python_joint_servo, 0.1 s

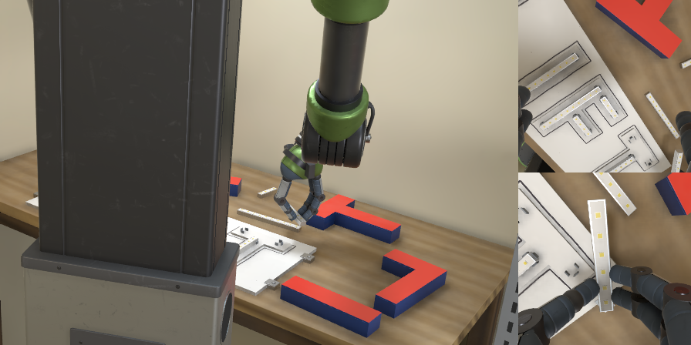R joints -3 21 65 33 -103 61, 565 -139 81, 6 -2 -100, 56 -83 5, 9, tips 0 -13 145, 12 13 146, -12 12 146. L joints -1 19 87 37 -76 118, 651 142 205, 16 -5 -99, 48 -87 12, 126, tips 0 75 145, 12 -74 147, -12 -74 147. Torso joints 816. Base. Camera -989 -280 796, 92 14 -38, 18 -98 7
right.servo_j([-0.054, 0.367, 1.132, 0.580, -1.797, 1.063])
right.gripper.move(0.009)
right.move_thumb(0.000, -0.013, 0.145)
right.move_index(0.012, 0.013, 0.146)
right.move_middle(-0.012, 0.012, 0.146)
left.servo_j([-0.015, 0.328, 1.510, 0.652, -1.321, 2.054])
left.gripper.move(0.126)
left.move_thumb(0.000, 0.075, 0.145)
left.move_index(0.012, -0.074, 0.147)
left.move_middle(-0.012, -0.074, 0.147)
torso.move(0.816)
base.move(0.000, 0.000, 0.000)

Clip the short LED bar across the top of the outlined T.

right.servo_j([-0.111, 0.390, 1.080, 0.508, -1.877, 0.856])
right.gripper.move(0.000)
right.move_thumb(0.000, 0.002, 0.138)
right.move_index(0.012, 0.000, 0.141)
right.move_middle(-0.012, 0.000, 0.141)
left.servo_j([-0.015, 0.326, 1.515, 0.651, -1.322, 2.055])
